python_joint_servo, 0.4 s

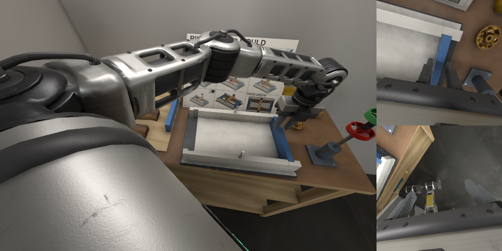R joints -27 126 32 117 -61 76 -138, 371 -281 261, 0 0 -100, 0 -100 0, 110. L joints 83 5 -97 50 -91 80 84, 560 41 77, 0 0 -100, 62 -78 0, 29. Torso joints 421. Base. Head 45 52. Camera 93 53 487, 43 44 -79, 71 -70 0
right.servo_j([-0.475, 2.202, 0.561, 2.044, -1.071, 1.325, -2.410])
right.gripper.move(0.110)
left.servo_j([1.449, 0.087, -1.685, 0.868, -1.583, 1.396, 1.460])
left.gripper.move(0.029)
torso.move(0.421)
base.move(0.000, 0.000, 0.000)
head.move(0.791, 0.905)

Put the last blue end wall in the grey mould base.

left.servo_j([1.536, 0.377, -1.664, 1.256, -1.566, 1.458, 1.546])
